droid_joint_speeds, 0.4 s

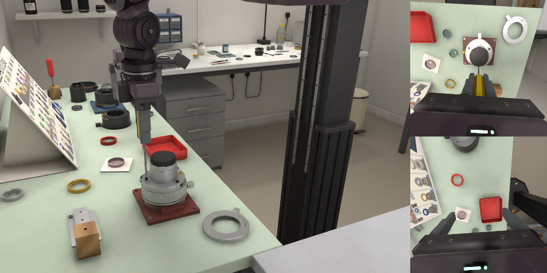R joints 90 48 -119 115 -63 -12 64, 380 -201 174, 0 0 -100, -100 0 0, 110. L joints 77 30 -100 95 -75 -12 152, 445 102 175, 0 0 -100, 5 100 0, 20. Torso joints 917. Base. Camera 611 774 471, -38 -84 -40, -91 41 1

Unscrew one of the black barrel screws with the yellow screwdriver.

[-0.01, 0.00, 0.00, -0.01, 0.01, 0.00, 0.00, 0.00, 0.18, -0.03, -0.23, 0.04, 0.13, 0.13, -1.82, 1.00, 0.003, 0.000, 0.000, 0.000]
